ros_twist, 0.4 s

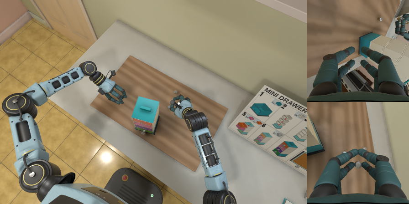R 610 9 955, 44 54 -72, 89 -15 43, 0, tips 18 -6 130, 19 7 130, -19 17 131, -19 -16 131. L 489 261 940, -3 -72 -69, 18 -68 71, 12, tips 19 14 131, 19 -14 131, -19 -15 131, -19 14 131. Base. Camera 253 -72 1855, 31 19 -93, 51 -86 0

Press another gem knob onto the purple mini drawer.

right_twist: {linear: {x: -0.110, y: -0.038, z: -0.037}, angular: {x: -0.35, y: -0.36, z: 0.43}}
right_gripper: {position: 0.000}
right_thumb: {thumb_x: 0.000, thumb_y: 0.000, thumb_z: 0.000}
right_index: {index_x: 0.000, index_y: 0.000, index_z: 0.000}
right_middle: {middle_x: 0.000, middle_y: 0.000, middle_z: 0.000}
right_ring: {ring_x: 0.000, ring_y: 0.000, ring_z: 0.000}
left_twist: {linear: {x: 0.126, y: -0.155, z: -0.011}, angular: {x: 0.01, y: -0.02, z: 0.02}}
left_gripper: {position: 0.013}
left_thumb: {thumb_x: 0.000, thumb_y: 0.000, thumb_z: 0.000}
left_index: {index_x: 0.000, index_y: 0.000, index_z: 0.000}
left_middle: {middle_x: 0.000, middle_y: 0.000, middle_z: 0.000}
left_ring: {ring_x: 0.000, ring_y: 0.000, ring_z: 0.000}
cmd_vel: {linear: {x: 0.000, y: 0.000}, angular: {z: 0.000}}
